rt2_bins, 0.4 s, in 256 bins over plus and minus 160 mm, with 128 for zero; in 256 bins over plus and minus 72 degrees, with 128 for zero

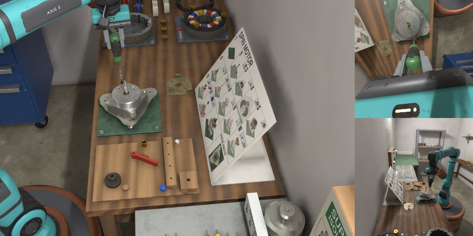R 524 183 1048, 1 0 -100, -96 28 -1, 31. Camera 233 -841 1801, 30 62 -73, 89 -46 -1

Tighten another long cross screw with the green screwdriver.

0 127 128 128 128 128 209 205
